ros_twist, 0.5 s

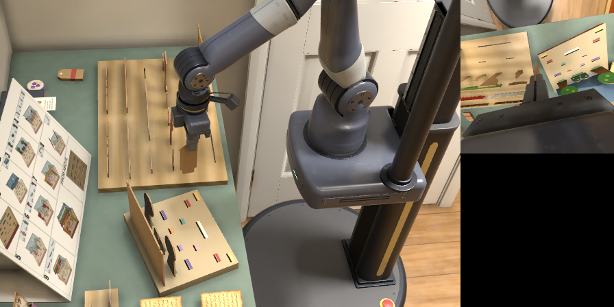R 439 93 186, 0 -1 -100, -16 99 -1, 2. Base. Camera 561 1105 1283, -14 -66 -74, -99 14 6

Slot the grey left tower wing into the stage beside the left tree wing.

twist: {linear: {x: 0.020, y: 0.182, z: 0.001}, angular: {x: 0.01, y: 0.00, z: -1.31}}
gripper: {position: 0.000}
cmd_vel: {linear: {x: 0.000, y: 0.000}, angular: {z: 0.000}}
